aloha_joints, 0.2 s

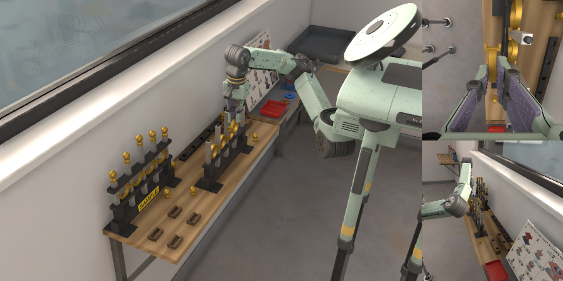R joints 51 111 -58 111 -58 110 -19, 590 71 262, 1 1 -100, 100 1 1, 11. Torso joints 583. Base. Camera -7 1386 1096, 39 -74 -55, -88 -47 0
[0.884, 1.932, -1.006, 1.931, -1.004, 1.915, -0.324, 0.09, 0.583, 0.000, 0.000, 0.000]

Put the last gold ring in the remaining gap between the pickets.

[1.028, 1.954, -0.993, 1.908, -0.979, 1.934, -0.464, 0.00, 0.583, 0.000, 0.000, 0.000]
